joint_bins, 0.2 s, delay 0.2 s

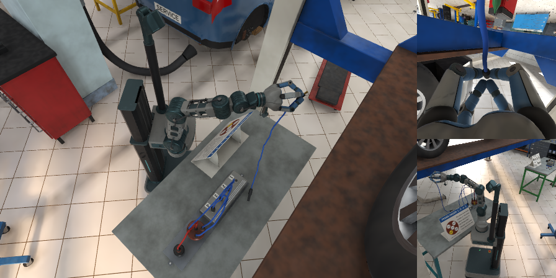R joints 81 -70 0 75 -24 12 -47, 636 -127 650, 97 23 4, -20 77 60, 12, tips 0 -21 156, 20 0 156, 0 10 151, -10 0 151. Torso joints 585. Base. Camera 264 -809 1363, 1 52 -86, 100 6 4

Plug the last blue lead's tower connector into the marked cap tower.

132 122 111 139 131 113 140 0 128 132 125 123 128 122 128 123 123 133 128 123 128 128 128 128
